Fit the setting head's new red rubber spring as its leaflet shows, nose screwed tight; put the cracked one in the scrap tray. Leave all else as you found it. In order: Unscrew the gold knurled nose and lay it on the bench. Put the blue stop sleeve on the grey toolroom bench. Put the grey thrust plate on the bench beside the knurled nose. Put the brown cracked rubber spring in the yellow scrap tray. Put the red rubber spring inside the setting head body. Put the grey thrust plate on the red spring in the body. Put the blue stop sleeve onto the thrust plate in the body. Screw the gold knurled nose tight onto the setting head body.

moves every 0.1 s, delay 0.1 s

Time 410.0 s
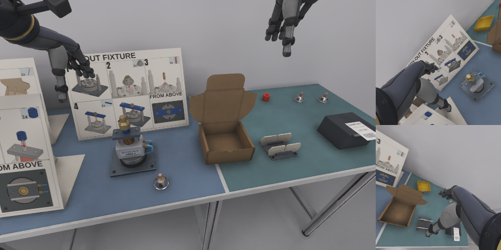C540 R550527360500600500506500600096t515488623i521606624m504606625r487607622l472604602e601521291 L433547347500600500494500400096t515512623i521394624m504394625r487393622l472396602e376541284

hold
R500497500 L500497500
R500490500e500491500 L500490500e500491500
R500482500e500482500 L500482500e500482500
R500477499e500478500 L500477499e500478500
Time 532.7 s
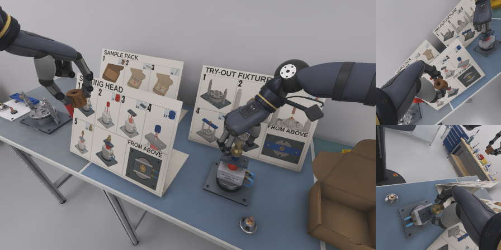C540 R532591336500600501407500464037t515521624i524572625m506572626r490540566l479539559e606528291 L437548336500600500444500417025t516475624i524434625m506434625r490457556l478458551e371545277

R499500500500447499500
R500500500500446499500e458503523
R500500500500446499500
R500500500500447499500e463497514
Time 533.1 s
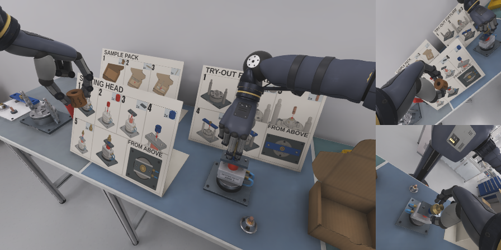C540 R532590336499600500471500404037t515521624i524572625m506572626r490540566l479539559e585532304 L437548336500600500444500417025t516475624i524434625m506434625r490457556l478458551e371545278

R499500499500447499500e463483508
R500500499501447498500e467475502
R500499500501447498500
R501499500501446499500e487486498
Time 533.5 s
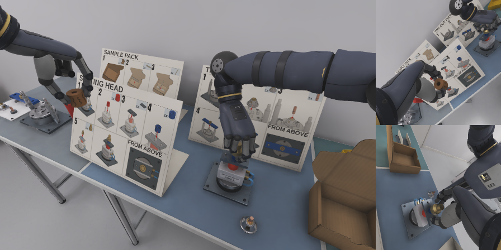C540 R532591336499600500539500408037t515521624i524572625m506572626r490540566l479539559e575527306 L437548336500600500444500417025t516475624i524434625m506434625r490457556l478458551e371545278

R501500500501446500500
R501500500500447499500
R500499500500447499500e503479490
R500499500501447500500e508474486
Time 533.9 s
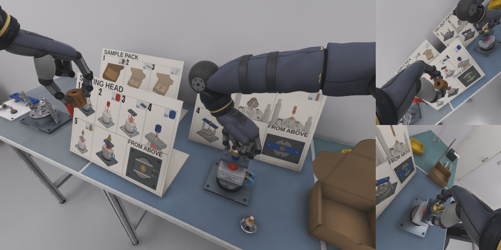C540 R532590336499600500594500465037t515521624i524572625m506572626r490540566l479539559e572522305 L437548336500600500444500417025t516475624i524434625m506434625r490457556l478458551e371545278

R500499499500447500500
R500500499500447500500
R501500500500447500500 Lt499487497
R501500500500447500500
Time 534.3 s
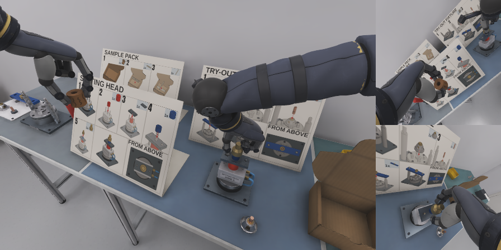C540 R532591336500600500585500553037t515521624i524572625m506572626r490540566l479539559e584514298 L437548336500600500444500417025t516475624i524434625m506434625r490457556l478458551e371545278

R500500500500449500500
R500500499501458500500
R501500499501469500500
R501500500500483500500
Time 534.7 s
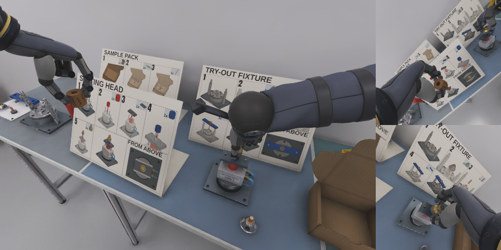C540 R532591336500600500531500595037t515521624i524572625m506572626r490540566l479539559e599517290 L437548336500600500444500417025t515474624i524434625m507434625r490457556l478458551e371545278

R500500501 Lt502488497
R499500501500499501500
hold
hold
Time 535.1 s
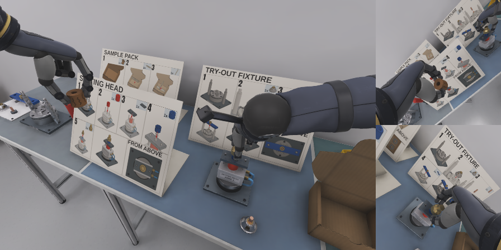C540 R532591336500600500521500598037t515521624i524572625m506572626r490540566l479539559e602518289 L437548336500600500444500417025t515474624i524434625m507434625r490457556l478458551e371545277

R501500499t500504500i500498501m500496500
Rt500505500i500496501m500495500
Rt499505500i500495500m500495500
Rt499505500i500493500m500494500
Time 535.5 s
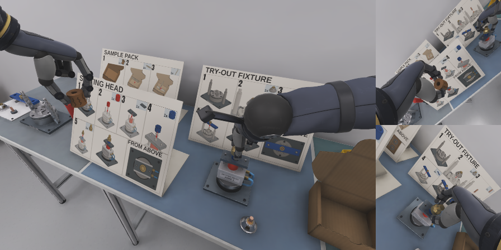C540 R532591336499600500521500598032t516524625i524571626m506569626r490540566l479539559e601518289 L437548336500600500444500417025t515474624i524434625m507434625r490457556l478458551e371545278

Rt500504500i500493500m500495500
Rt500500499i500494500m500497500
Rt500503499i500498499m500498499
Rt501509498i499497498m500496498r500500499l500501499
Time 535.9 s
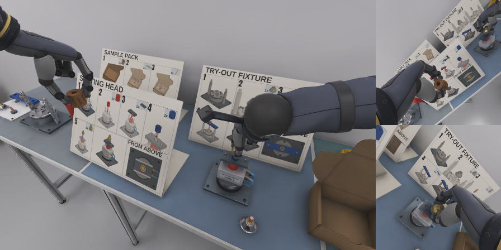C540 R532590336499600500521500598025t515525624i524564626m506565626r490540566l479539559e602518289 L437548336500600500444500417025t515474624i524434625m507434625r490457556l478458551e371545278

Rt501513497i499496498m500495497r500500497l501500497
Rm500495498l501501497
R500499500500501500500t501511498i499495499r500500497
R500499500500510500500t501510498r500500497l501501498
R500499500500522500500l500500498
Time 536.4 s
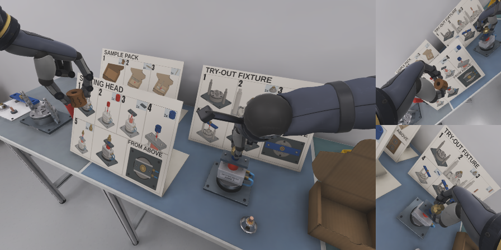C540 R532591336499600500522500598023t515527624i524565625m506565625r490540563l479540556e601518289 L437548336500600500444500417025t515474624i524434625m507434625r490457556l478458551e371545278

R500500500500536500500r500500497l500500498
R500500500499547500500e458493520
R500500500499552499500r500501497l500501498
R500500500500553499500t501511497i499494498m500494498l500501498
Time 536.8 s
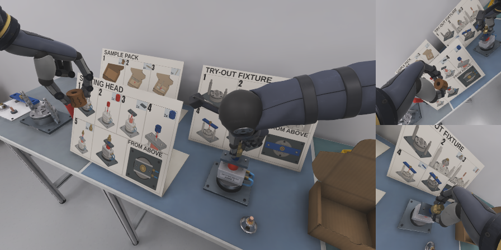C540 R532591336499600500566501575023t515527624i524565626m506565625r490540560l479540554e589515296 L437548336500600500444500417025t515474624i524434625m507434625r490457556l478458551e371545278

R500500500500553500500t501513497i499493498m500493498r500501498e463498512
R500500500500553500500t501514496m500492497r500501498l500501498e467497508
R500499500500553500500
R500500500500553500500t502514496r499501499
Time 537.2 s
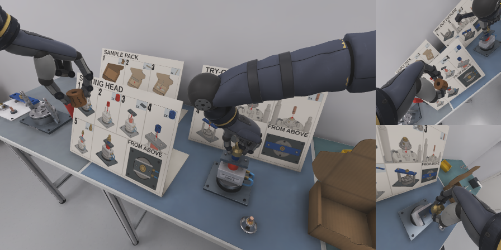C540 R532590336500600500600500504022t514528624i524564625m506565626r490541557l478541552e573515302 L437548336500600500444500417025t515474624i524434625m507434625r490457556l478458551e371545278

R500500500500553500500r499501499e492511507
R500500499500553500500
R500500499500553501500
R500500500500553501500
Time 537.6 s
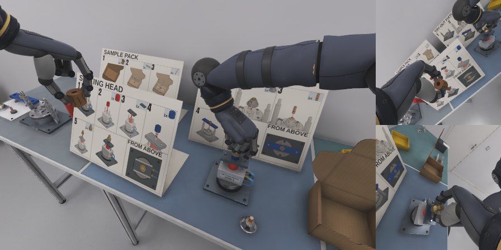C540 R532591336500600500572500430022t515528624i524565625m506565625r490542556l478542551e569520305 L437548336500600500444500417025t515474624i524434625m507434625r490457556l478458551e371545278

R500500500500553500500
R500500499500553500500
R500500499500553501500
R500499500500553501500
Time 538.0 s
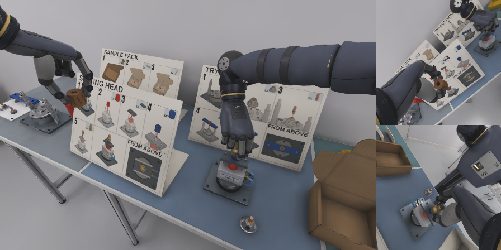C540 R532591336500600500499500400022t515528624i524565625m507565625r490542556l478542551e577524305 L437548336500600500444500417025t515474624i524434625m507434625r490457556l478458551e371545278

R500499500500553500500
R500500500500553500500
R499500500501553500500
R500500500501553501500e539494470
